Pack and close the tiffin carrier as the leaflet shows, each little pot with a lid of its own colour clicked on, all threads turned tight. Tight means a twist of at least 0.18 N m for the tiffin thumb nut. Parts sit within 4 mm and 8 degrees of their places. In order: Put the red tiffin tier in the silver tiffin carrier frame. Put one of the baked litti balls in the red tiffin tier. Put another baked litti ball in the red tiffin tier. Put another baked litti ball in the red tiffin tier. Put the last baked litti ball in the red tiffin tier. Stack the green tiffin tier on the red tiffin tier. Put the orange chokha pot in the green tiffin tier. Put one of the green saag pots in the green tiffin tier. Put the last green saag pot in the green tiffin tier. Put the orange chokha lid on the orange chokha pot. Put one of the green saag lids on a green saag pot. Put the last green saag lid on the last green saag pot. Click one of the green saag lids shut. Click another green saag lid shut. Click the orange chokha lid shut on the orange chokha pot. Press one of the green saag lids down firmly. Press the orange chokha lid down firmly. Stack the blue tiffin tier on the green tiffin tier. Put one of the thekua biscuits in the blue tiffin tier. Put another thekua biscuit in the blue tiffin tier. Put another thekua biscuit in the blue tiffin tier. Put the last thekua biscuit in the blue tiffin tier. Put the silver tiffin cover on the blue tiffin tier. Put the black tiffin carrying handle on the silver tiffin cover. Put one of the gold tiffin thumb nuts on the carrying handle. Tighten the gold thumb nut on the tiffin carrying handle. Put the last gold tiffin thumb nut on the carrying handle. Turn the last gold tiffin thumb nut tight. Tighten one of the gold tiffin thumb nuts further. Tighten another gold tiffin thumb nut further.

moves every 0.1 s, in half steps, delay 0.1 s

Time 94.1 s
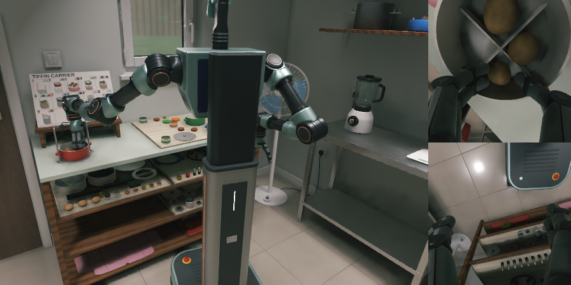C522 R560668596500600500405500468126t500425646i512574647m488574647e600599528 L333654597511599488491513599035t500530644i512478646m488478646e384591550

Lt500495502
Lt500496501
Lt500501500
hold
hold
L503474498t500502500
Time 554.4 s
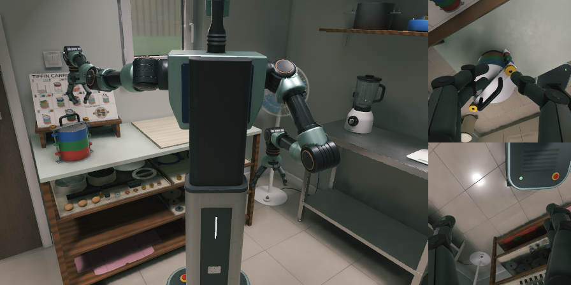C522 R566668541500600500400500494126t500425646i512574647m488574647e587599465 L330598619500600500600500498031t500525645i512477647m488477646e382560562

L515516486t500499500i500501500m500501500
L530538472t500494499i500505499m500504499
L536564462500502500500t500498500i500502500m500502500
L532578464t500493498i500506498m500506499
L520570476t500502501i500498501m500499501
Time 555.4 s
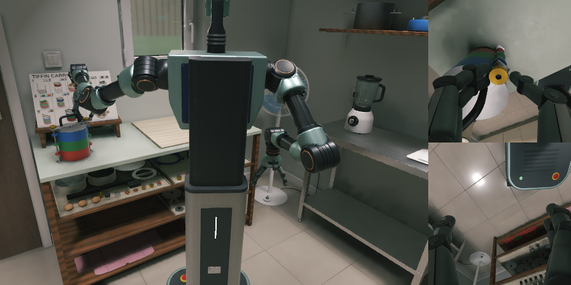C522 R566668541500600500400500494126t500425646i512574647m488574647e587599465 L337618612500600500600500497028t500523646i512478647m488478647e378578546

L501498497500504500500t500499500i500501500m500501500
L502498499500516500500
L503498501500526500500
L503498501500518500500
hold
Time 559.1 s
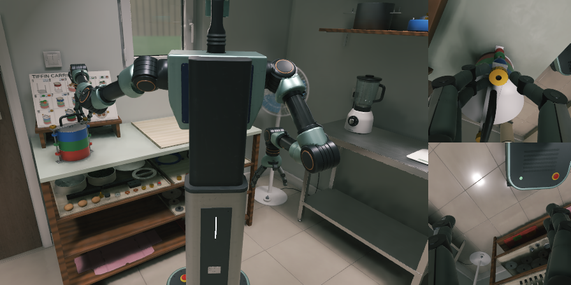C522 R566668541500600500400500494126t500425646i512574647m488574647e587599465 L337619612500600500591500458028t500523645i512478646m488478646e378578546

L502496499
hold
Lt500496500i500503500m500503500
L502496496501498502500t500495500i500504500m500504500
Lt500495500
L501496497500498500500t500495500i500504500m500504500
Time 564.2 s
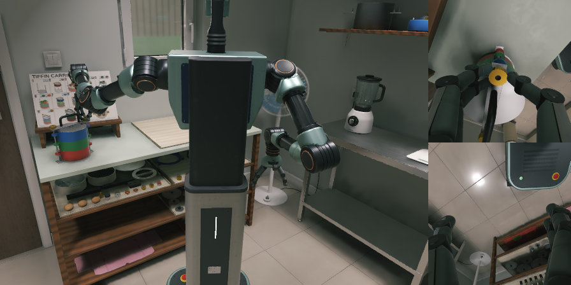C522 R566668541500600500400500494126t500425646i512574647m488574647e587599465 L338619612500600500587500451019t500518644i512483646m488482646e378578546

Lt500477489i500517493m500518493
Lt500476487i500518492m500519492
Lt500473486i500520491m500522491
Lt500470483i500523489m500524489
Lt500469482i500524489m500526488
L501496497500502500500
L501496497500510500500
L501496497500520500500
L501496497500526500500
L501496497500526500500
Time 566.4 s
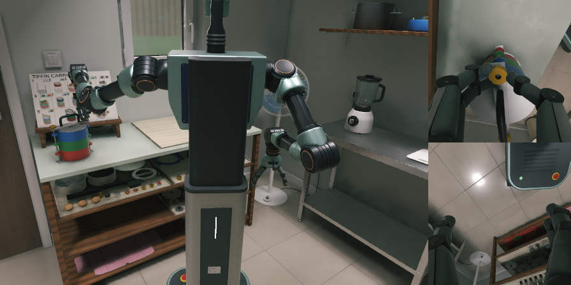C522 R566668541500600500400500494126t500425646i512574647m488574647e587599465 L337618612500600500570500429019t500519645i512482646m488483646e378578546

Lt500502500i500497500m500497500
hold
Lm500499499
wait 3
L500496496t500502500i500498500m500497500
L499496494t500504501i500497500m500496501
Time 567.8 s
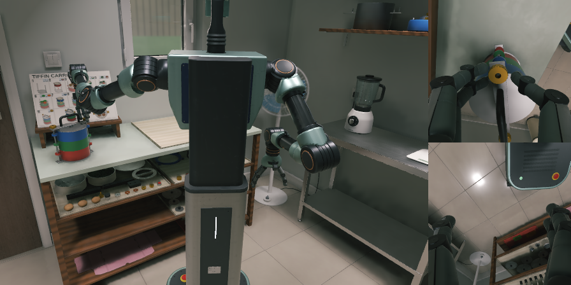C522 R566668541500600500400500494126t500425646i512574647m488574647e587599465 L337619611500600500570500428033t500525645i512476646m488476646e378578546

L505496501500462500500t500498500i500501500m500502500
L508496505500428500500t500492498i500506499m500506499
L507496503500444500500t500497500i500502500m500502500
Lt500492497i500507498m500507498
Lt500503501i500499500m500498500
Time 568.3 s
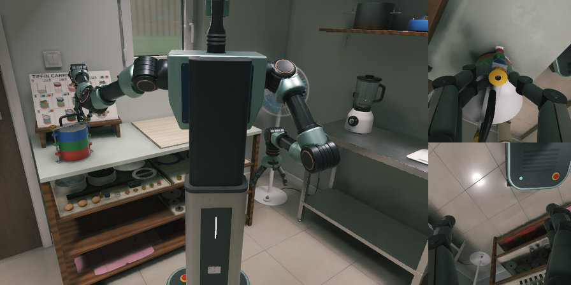C522 R566668541500600500400500494126t500425646i512574647m488574647e587599465 L338618612500600500590500457025t500521645i512479646m488479646e378578547

Li500498501m500498501
Li500502501m500498501
hold
Li500505500
Li500501500
Lt500487496i500510497m500510497
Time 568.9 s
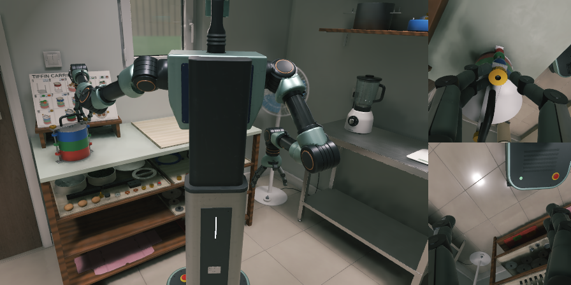C522 R566668541500600500400500494126t500425646i512574647m488574647e587599465 L338618612500600500590500457027t500523645i512481647m488478647e378578547

Lt500474488i500520491m500521492
Lt500467482i500527487m500527488
Lt500473485i500523489m500522490
Lt500478490i500519493m500519493
Lt500477489i500520492m500520492
Li500519492
Lt500480491i500517493m500518493
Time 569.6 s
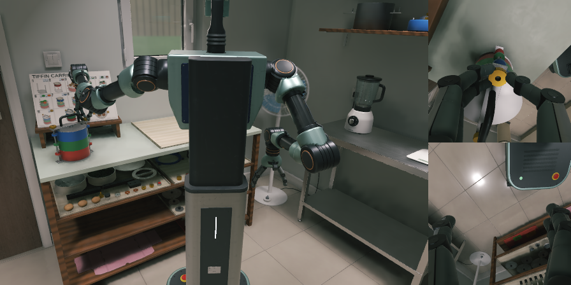C522 R566668541500600500400500494126t500425646i512574647m488574647e587599465 L338619612500600500590500457016t500517643i512485646m488483645e378578546

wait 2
Lt500476488i500520491m500520492
L501496497500510500500t500473486i500522490m500523491
L501496497500520500500t500470483i500525488m500525489
L502496496500526500500
L502496496500528500500
L501496497500526500500
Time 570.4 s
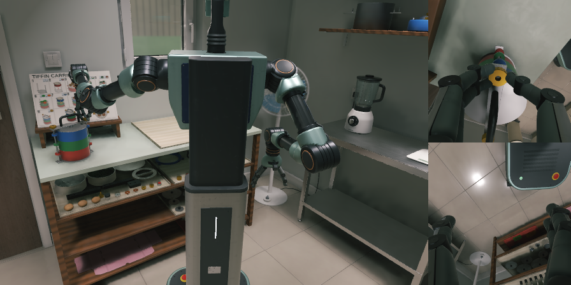C522 R566668541500600500400500494126t500425646i512574647m488574647e587599465 L338619612500600500583500444016t500517643i512485646m488483645e378578547

L501496497500522500500
L503496498502516499500
L503496498502510499500
L504496500500506500500
hold
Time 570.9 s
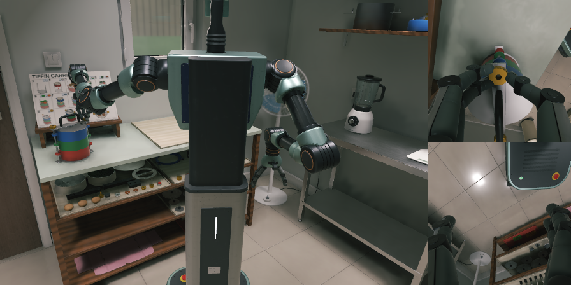C522 R566668541500600500400500494126t500425646i512574647m488574647e587599465 L337619612500600500574500433015t500517643i512484646m488485645e378578546

hold
Lt500477489i500521491m500517493
Lt500492497i500507498m500506498
Lt500501500i500499500m500499500
Lt500502500i500498500m500498500
Lt500503500i500497500m500497500
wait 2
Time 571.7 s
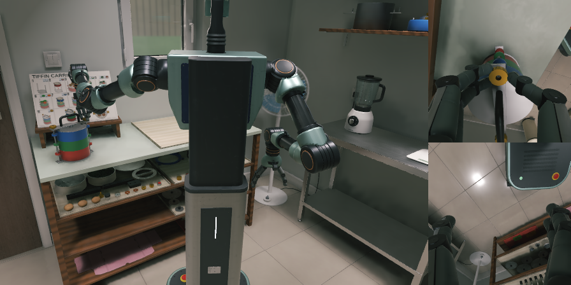C522 R566668541500600500400500494126t500425646i512574647m488574647e587599465 L337618612500600500574500432022t500520644i512482646m488481646e378578546

Lt500499500
Lm500501499
hold
hold
L504496500t500501500i500499500m500499500
L505496501
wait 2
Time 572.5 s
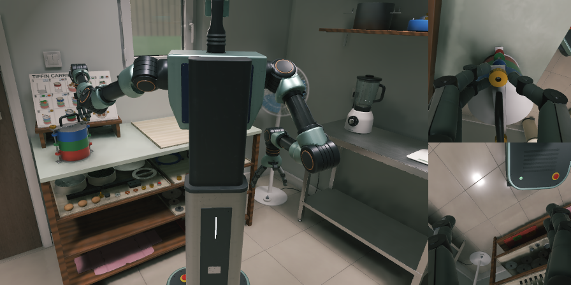C522 R566668541500600500400500494126t500425646i512574647m488574647e587599465 L338618613500600500574500432025t500521644i512479647m488479646e379578547

hold
L501498497500470500500t500498500i500501500m500502500
L500498496500446500500
L501498497500462500500
hold
L503498498501498502500m500502499
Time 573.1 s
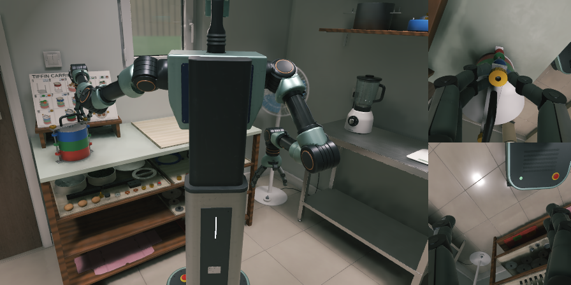C522 R566668541500600500400500494126t500425646i512574647m488574647e587599465 L338619612500600500588500453023t500520644i512480647m488480646e379578547

Lt500500499
L502496496500500500500
Lt500499502i500504500m500499501
Li500505500m500498501
L502498499i500505500
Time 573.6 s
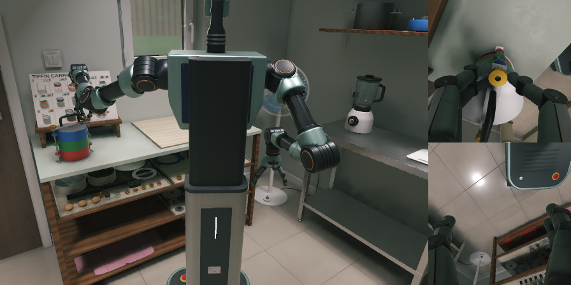C522 R566668541500600500400500494126t500425646i512574647m488574647e587599465 L338619612500600500589500454023t500520644i512481647m488480646e378578546

Lt500496500i500500499
Lt500494498i500504498m500503499
Lt500485494i500511496m500511497
Lt500483492i500514495m500513496
Lt500483492i500514495m500513496
Lt500480490i500516494m500515495
Lt500476488i500518492m500518493
Lt500473486i500521491m500520492
Lt500471483i500523489m500522490
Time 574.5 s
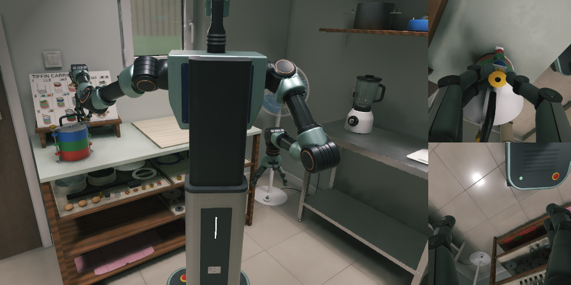C522 R566668541500600500400500494126t500425646i512574647m488574647e587599465 L338619613500600500589500454016t500516645i512485646m488481646e379578547

Lt500468480i500526487m500525489
hold
L501496497500504500500
L501496497500516500500
L501496497500530500500
L501496497499538498500
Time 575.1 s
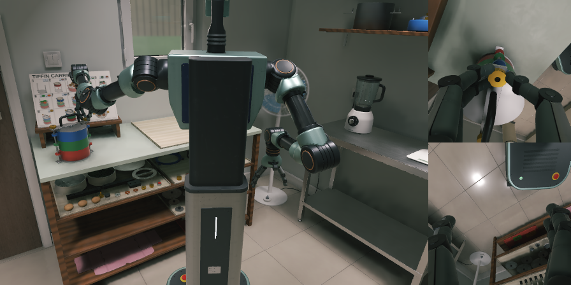C522 R566668541500600500400500494126t500425646i512574647m488574647e587599465 L338619612499600500586501450016t500516644i512485646m488482645e379579546

L501496497499544498500
L500496496500540500500t500469481i500524489
L500496496500532500500
L500496496500522500500
L499496498500514500500
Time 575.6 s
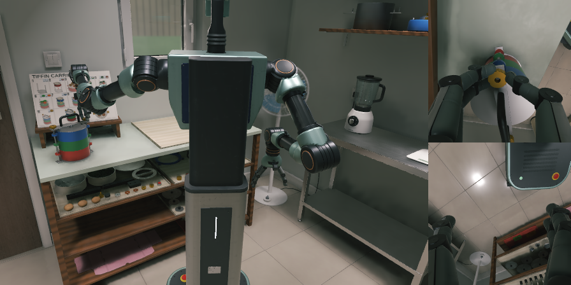C522 R566668541500600500400500494126t500425646i512574647m488574647e587599465 L338619612500600500564500423015t500516644i512487645m488481646e378578546

hold
hold
L499496498500502500500t500475487i500518492m500520492
Lt500491497i500506498m500507498
Lt500501500i500499500m500499500
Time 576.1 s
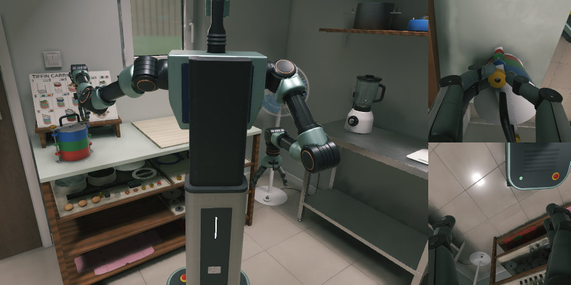C522 R566668541500600500400500494126t500425646i512574647m488574647e587599465 L338619612500600500560500420015t500516644i512487645m488481646e378578546

Lt500502500i500498500m500498500
L501496497t500502499i500497500m500497500
Lt500503499i500496500m500496500
hold
Lm500499500
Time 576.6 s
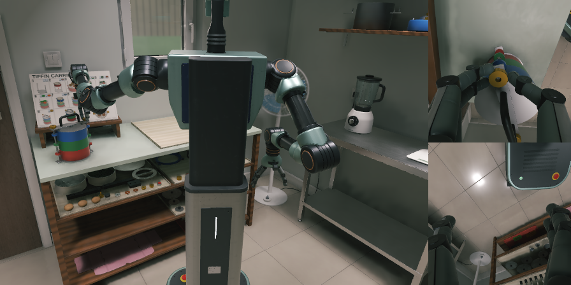C522 R566668541500600500400500494126t500425646i512574647m488574647e587599465 L338619612500600500560500420023t500520644i512483646m488478646e378578546

Lt500501500i500497500m500501500
Lt500502501i500496500m500501500
Lt500503501
Li500497501m500499501
hold
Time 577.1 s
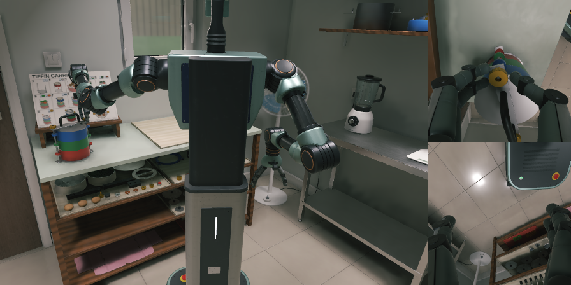C522 R566668541500600500400500494126t500425646i512574647m488574647e587599465 L338619612500600500560500420030t500524645i512478646m488477646e378578546

L502496496500496500500
L502496496500476500500m500501500
L501496497500454500500
L501496497500442500500
L502496499500444500500
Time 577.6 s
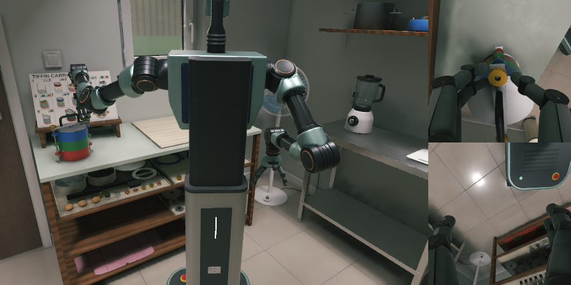C522 R566668541500600500400500494126t500425646i512574647m488574647e587599465 L337619612500600500577500436031t500524645i512477647m488477647e378578546

L502496499500466500500
hold
L502498496
hold
Lt500497500i500504500m500504500
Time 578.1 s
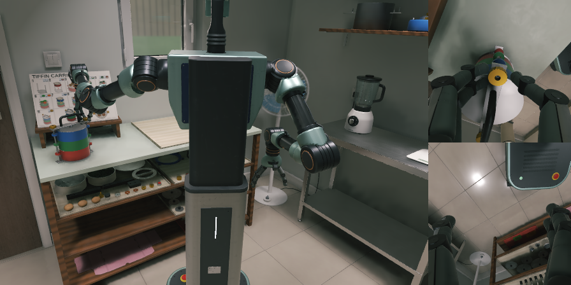C522 R566668541500600500400500494126t500425646i512574647m488574647e587599465 L338619612500600500588500453031t500524645i512477647m488477647e378578547

Lt500496500i500505500m500505500
L502498499i500505500m500505500
Lt500496501i500505500m500505500
Lt500496501i500505500m500501500
Lt500496500i500501500
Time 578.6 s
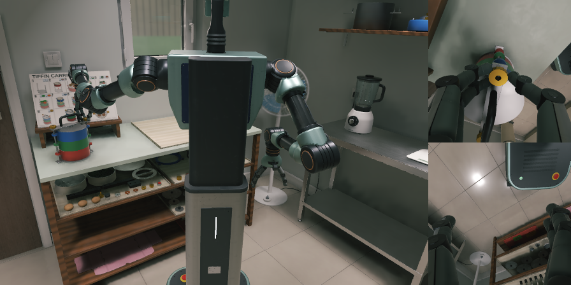C522 R566668541500600500400500494126t500425646i512574647m488574647e587599465 L337619612500600500588500453022t500520646i512482647m488481647e378578547

Lt500493497i500506498m500507498
Lt500481490i500516493m500518493
Lt500471484i500525488m500526488
Li500524489m500526488
Lt500469482i500525488m500528486
Lt500468481i500525488m500530486
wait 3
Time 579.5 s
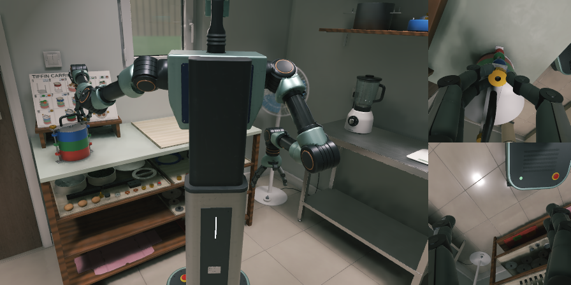C522 R566668541500600500400500494126t500425646i512574647m488574647e587599465 L338619612500600500588500453016t500517644i512485646m488482647e378578546

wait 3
L502496496500502500500
L502496496500510500500
L501496497500520500500
L501496497500528500500
L502496496500530500500
L503496498499526498500
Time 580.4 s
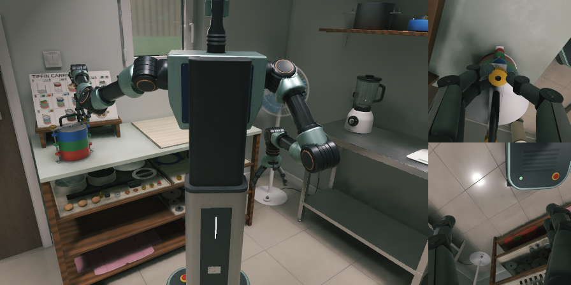C522 R566668541500600500400500494126t500425646i512574647m488574647e587599465 L337619612499600500579501439016t500517644i512484646m488484646e378578546

L503496498499522498500
L503496498500516500500
L503496498500512500500i500528487m500526487
hold
hold
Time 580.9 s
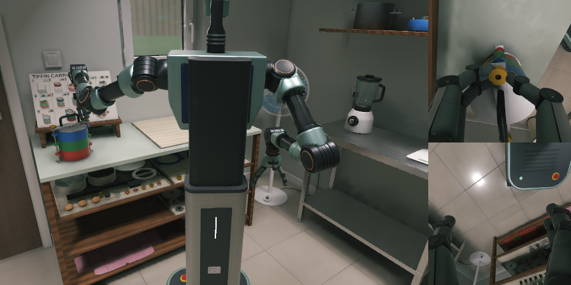C522 R566668541500600500400500494126t500425646i512574647m488574647e587599465 L337619612499600500569501428016t500517644i512483646m488485646e378578546

Lt500476488i500522491m500519491
Lt500491497i500508498m500507498
Lt500501500i500499500m500499500
Lt500502500i500498500m500499500
Lt500503500i500496500m500498500
Lt500503500i500496500m500497500
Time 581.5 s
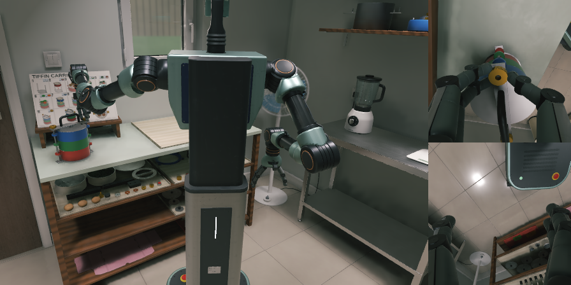C522 R566668541500600500400500494126t500425646i512574647m488574647e587599465 L337619612500600500568500427021t500519645i512481647m488482647e378578546

Lt500505500i500495500m500494499
Li500497500m500494499
Lm500496500
Lm500499500
Lt500501501
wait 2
L502496499500462500500t500498500i500502500m500502500
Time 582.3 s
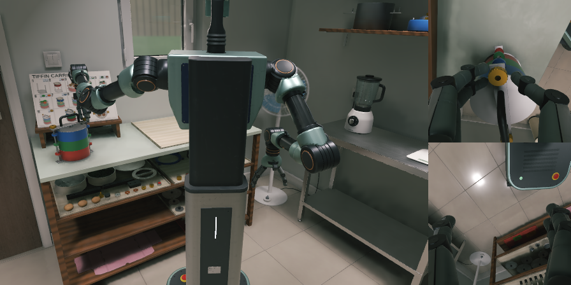C522 R566668541500600500400500494126t500425646i512574647m488574647e587599465 L337619612500600500568500427032t500525646i512476647m488476646e378578546

L503496501500432500500t500499500i500501500m500501500
L503496501500452500500
L503496498500482500500
hold
hold
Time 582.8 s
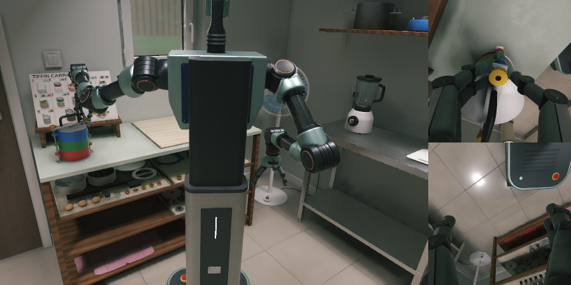C522 R566668541500600500400500494126t500425646i512574647m488574647e587599465 L337618612500600499588500453030t500524646i512477647m488477646e379578547

Lt500495500i500504500m500504500
Li500505500
L502498499t500494500i500505500m500505500
Lt500494500i500505500m500505500
Lt500497500i500501500m500505500
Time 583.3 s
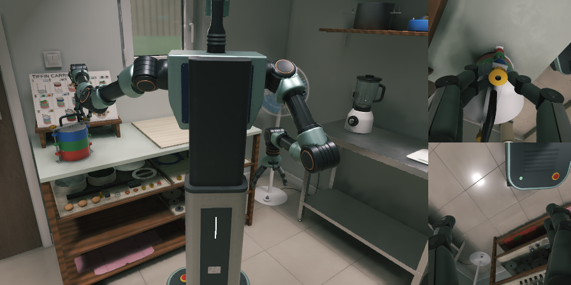C522 R566668541500600500400500494126t500425646i512574647m488574647e587599465 L337619612500600499588500453021t500519646i512481647m488481646e379578547

Lt500493497i500505498m500504498
Lt500480490i500516493m500515494
Lt500468482i500526488m500524489
Lt500466479i500527487m500526487
L501496497t500467480m500527488
Li500525488
hold
Lm500527487
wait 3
L501496497501502502500
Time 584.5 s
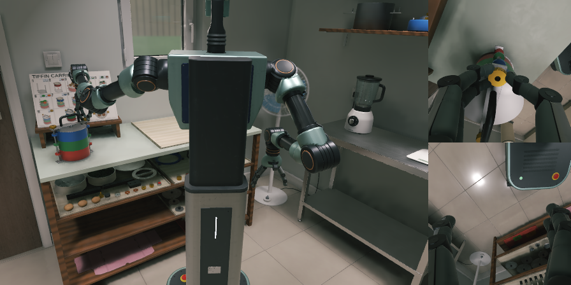C522 R566668541500600500400500494126t500425646i512574647m488574647e587599465 L338619612500600500588500453015t500516645i512485646m488483646e379578547

L501496497500510500500
L501496497502522499500
L501496497500528500500
L500496496500532500500
L501496497500528500500
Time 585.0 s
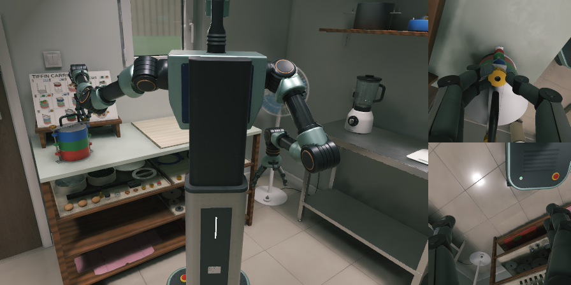C522 R566668541500600500400500494126t500425646i512574647m488574647e587599465 L338619612500600500581500442015t500516645i512485646m488483646e378578546

L499496498500524500500
L499496498500518500500
L501496497500512500500
hold
hold
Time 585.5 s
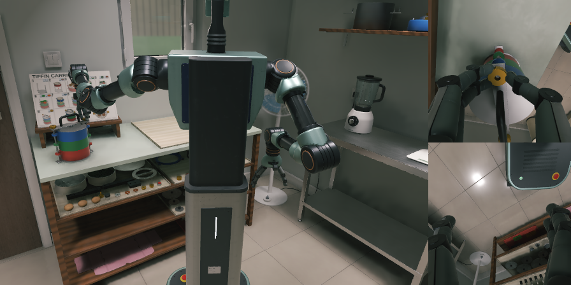C522 R566668541500600500400500494126t500425646i512574647m488574647e587599465 L337619612500600500569500428015t500516645i512484646m488483646e378578546

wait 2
Lt500469482i500524489m500525488
Lt500484493i500512496m500513496
Lt500501500i500500501m500500501
Lt500502500i500499500m500499500
Lt500502500i500497500m500498500
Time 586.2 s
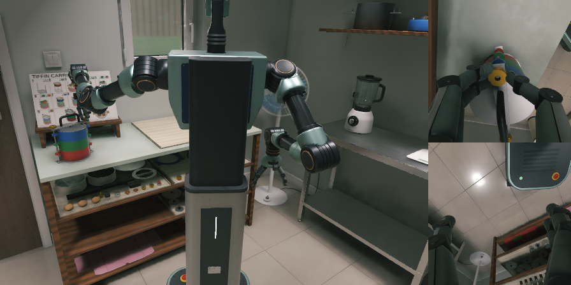C522 R566668541500600500400500494126t500425646i512574647m488574647e587599465 L337619612500600500569500428017t500517645i512484646m488482646e378578546

Lt500502499i500496499m500497499
Lt500505500i500495500m500495500
L502498499t500505500i500495500m500494500
Lm500497500
Lm500499500
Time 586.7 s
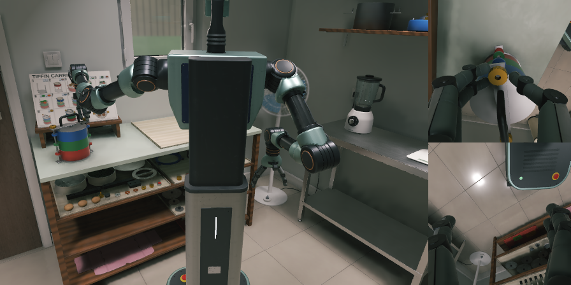C522 R566668541500600500400500494126t500425646i512574647m488574647e587599465 L337619612500600500569500427029t500523645i512478646m488477646e378578546

hold
hold
L503496498500464500500
L503496498500432500500t500497499i500503499m500503499
L503496498501450502500t500499500i500501500m500501500
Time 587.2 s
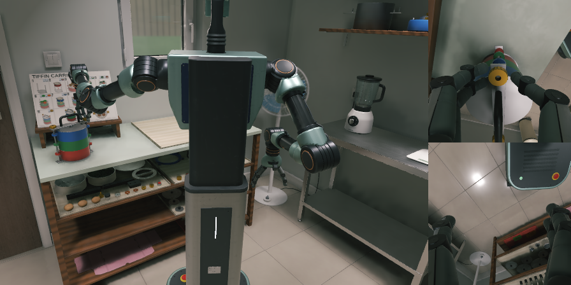C522 R566668541500600500400500494126t500425646i512574647m488574647e587599465 L337619612500600500581500441032t500525645i512476646m488476646e378578547

Lt500496499i500503499m500503499
L502496499t500491498i500507499m500506499
Lt500499500i500501500m500501500
Lt500500501i500501501m500501501
Lt500504502i500502501m500497501
Lm500498501
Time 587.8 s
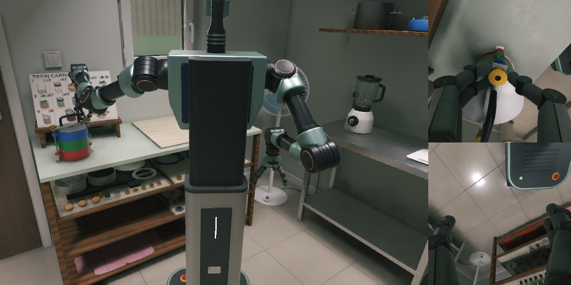C522 R566668541500600500400500494126t500425646i512574647m488574647e587599465 L337618612500600500588500453025t500522645i512481646m488479646e378578547

Li500504500
L502498496t500501500i500505500
Lt500499500i500501500m500501500
Lt500485495i500510496m500511497
Lt500472487i500520491m500521492
Lt500467481i500527486m500526488
Lt500474486i500523489m500520491
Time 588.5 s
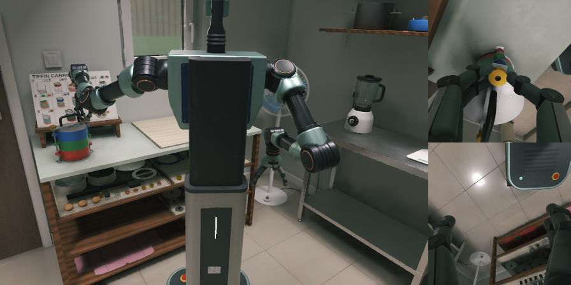C522 R566668541500600500400500494126t500425646i512574647m488574647e587599465 L338619612500600500588500453016t500516644i512484646m488482645e378578546

Lt500478489i500520491m500517493
Lt500475487i500522490m500520492
Lt500472484i500525488m500522490
Lt500471483i500526487m500523489
hold
hold
Lm500523490
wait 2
L501494497500510500500
L501496497500522500500
L501496497500528500500
L501494497500530500500
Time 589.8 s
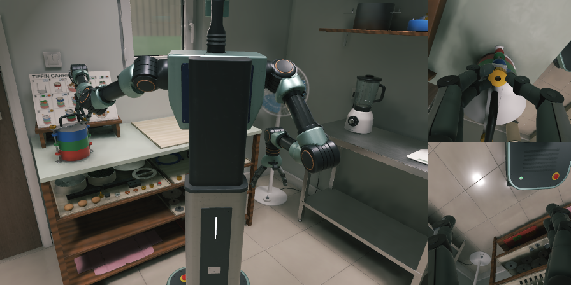C522 R566668541500600500400500494126t500425646i512574647m488574647e587599465 L337619612500600500584500446016t500516644i512484646m488483645e378578546

L501496497500530500500
L501496497500524500500
L501494497500516500500
L501494497500510500500
hold
